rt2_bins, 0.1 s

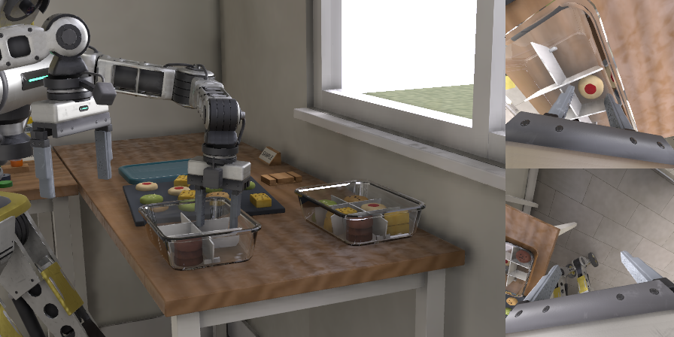R 360 -355 1000, 1 0 -100, -28 -96 0, 110. L 460 10 830, -8 -2 -100, 100 -6 -8, 56. Base. Camera 884 -1376 1268, -24 94 -22, 97 24 -3

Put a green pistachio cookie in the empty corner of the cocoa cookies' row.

0 128 128 128 128 128 128 0 126 133 141 128 127 128 117 128 128 128
